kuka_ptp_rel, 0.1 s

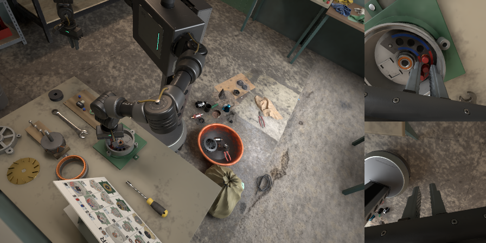R joints 115 48 -123 128 -69 4 -50, 418 -322 122, 0 0 -100, 60 -80 0, 18. L joints 98 39 -117 107 -67 0 43, 497 294 43, 0 0 -100, 92 -40 0, 16. Torso joints 723. Base. Camera 646 783 973, -45 -37 -81, -80 58 18

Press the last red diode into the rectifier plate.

R: PTP_REL {A1 -0.21, A2 0.00, A3 -0.06, A4 -0.10, A5 0.09, A6 -0.19, A7 -0.11}
L: PTP_REL {A1 1.76, A2 0.16, A3 0.36, A4 0.84, A5 -1.05, A6 1.42, A7 0.65}
SET_torso({t1 1.3})
